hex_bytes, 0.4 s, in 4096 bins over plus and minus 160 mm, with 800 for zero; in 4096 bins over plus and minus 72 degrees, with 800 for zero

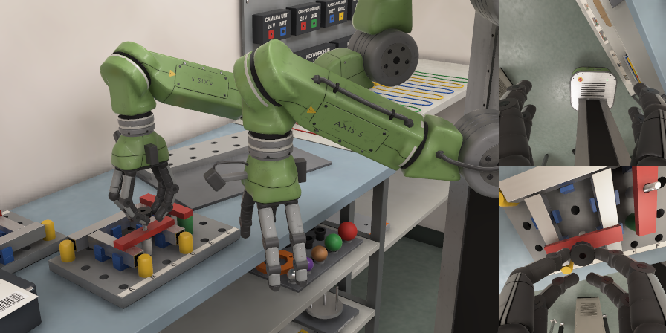R -188 495 1007, 4 100 -5, 81 0 59, 27, tips 19 -21 147, 18 22 147, -18 12 144, -18 -13 144. L 22 452 793, 0 100 0, -26 0 96, 126, tips 18 74 147, 18 -74 147, -18 -74 147, -18 74 147. Base. Camera 606, -1 38 93, 100 2 0

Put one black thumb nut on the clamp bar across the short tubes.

80280980A7F978B800EA18008657DB8007727C680077F7CD8008817CE800800800800800800000800800800800800800800800800800800800800800800
